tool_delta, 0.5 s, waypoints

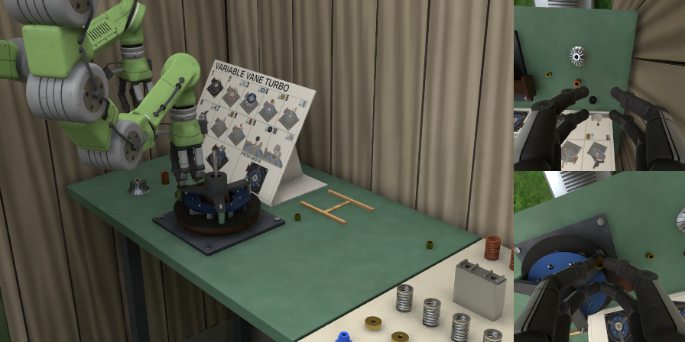R -181 672 1527, 0 100 0, -39 0 92, 7, tips 19 -11 146, 18 12 146, -18 6 143, -18 -5 143. L -326 588 1767, 0 100 0, -64 0 77, 29, tips 19 23 147, 18 -22 147, -18 -23 146, -18 23 147. Base. Camera 773, -1 40 92, 100 3 0

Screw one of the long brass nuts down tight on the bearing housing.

R512484500500500633493t500516492i499477488m500485492r500515492 L500500500500500500499i500500500m500500500r500500500 B500500500
